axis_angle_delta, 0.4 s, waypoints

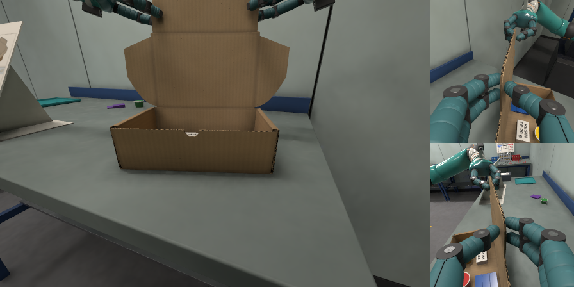R 629 -48 273, 16 94 -29, 98 -17 -4, 6, tips 0 -12 145, 12 11 146, -12 11 146. L 631 157 265, 15 -94 -30, -99 -17 4, 1, tips 0 11 146, 12 -7 147, -12 -7 147. Base. Head 4 22. Camera 197 6 154, 92 6 -38, 6 -100 0

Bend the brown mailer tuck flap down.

right rotation: 0.04 -0.71 0.71 0.7; gripper: 0.1; thumb: 0.0 0.4 0.0; index: 0.0 -0.4 0.0; middle: 0.0 -0.6 0.0
left position: 0.0 -0.1 -0.1; rotation: 0.09 -1.00 0.00 0.5; gripper: 0.0; thumb: 0.0 -2.5 -1.5; index: 0.0 1.9 -1.1; middle: 0.0 2.2 -1.2
base: 0.0 0.1 0.0
head: -0.1 -0.1
